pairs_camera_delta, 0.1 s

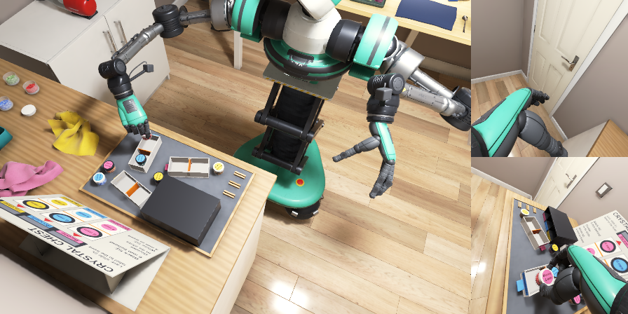R -304 -88 1082, -1 53 85, 48 75 -46, 18, tips 15 24 124, 15 69 126, 6 44 66, -10 40 58, -22 40 53. L 288 44 775, -63 70 33, -66 -71 24, 96, tips 15 12 123, 21 -106 124, 4 -106 125, -13 -107 122, -28 -104 102. Base. Camera 976, 0 -53 -85

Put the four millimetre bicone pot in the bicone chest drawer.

R: position x=+39 y=+27 z=-19 rotation rx=+0.2 ry=-3.7 rz=-6.5 grip=-15 thumb thumb_x=+1 thumb_y=+8 thumb_z=-1 index index_x=+1 index_y=-8 index_z=-2 middle middle_x=+0 middle_y=+0 middle_z=-1 ring ring_x=+0 ring_y=+1 ring_z=-1 little little_x=+0 little_y=+1 little_z=-1 | L: position x=+0 y=+0 z=+0
